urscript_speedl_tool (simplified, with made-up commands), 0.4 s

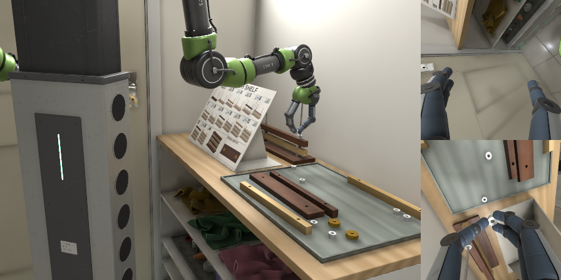R 293 328 1287, -21 98 -6, -95 -21 -23, 5, tips 0 -12 145, 12 12 146, -12 9 146. L -411 409 1339, 34 64 69, -28 77 -58, 126, tips 0 75 145, 12 -74 147, -12 -74 147. Base. Camera 475, 0 28 96, 100 -2 0

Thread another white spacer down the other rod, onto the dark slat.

right: speedl(in_tool([-0.265, 0.041, -0.041, 0.08, 0.08, -0.21]), a=5)
right: rq_move(255)
right: set_thumb([0.000, 0.000, 0.000])
right: set_index([0.000, 0.000, 0.000])
right: set_middle([0.000, 0.000, 0.000])
left: speedl(in_tool([0.000, 0.000, 0.000, 0.00, 0.00, 0.00]), a=5)
left: rq_move(0)
left: set_thumb([0.000, 0.000, 0.000])
left: set_index([0.000, 0.000, 0.000])
left: set_middle([0.000, 0.000, 0.000])
set_base([0.000, 0.000, 0.000])
